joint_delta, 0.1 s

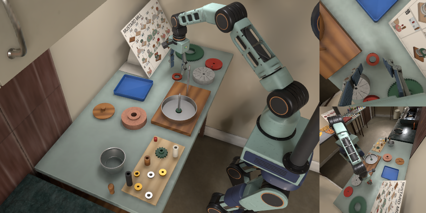R joints 19 54 -7 69 7 58 -101, 605 -239 70, -1 0 -100, 97 -26 -1, 74. Torso joints 373. Base. Camera 12 888 1070, 37 -59 -72, -85 -53 0

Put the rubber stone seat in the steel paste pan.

R501504500504500484499500 B500500500
